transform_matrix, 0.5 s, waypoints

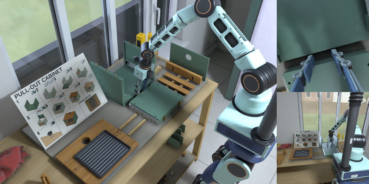R 587 59 55, 14 0 -99, -1 -100 -1, 48. Base. Camera -151 958 1119, 47 -56 -68, -77 -64 0
matrix: 0.990 -0.009 0.138 0.587 -0.010 -1.000 0.005 0.059 0.137 -0.006 -0.990 0.055; gripper: 0.048
base: 0.000 0.000 0.000

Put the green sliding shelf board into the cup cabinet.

matrix: 0.991 -0.011 0.133 0.515 -0.011 -1.000 0.003 0.059 0.133 -0.005 -0.991 0.053
